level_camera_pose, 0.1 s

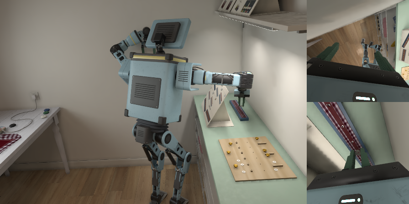R 607 793 1742, -1 100 0, 94 1 -35, 17. L -80 422 2165, 0 100 0, 81 0 -58, 110. Base. Camera 1670, -4 37 93, 100 10 0
R652698685499600500594501465017 L480606791500600500581500442110 B500500500

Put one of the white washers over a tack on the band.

R652698685499600500594501465012 L480605791500600501581500442110 B513512555
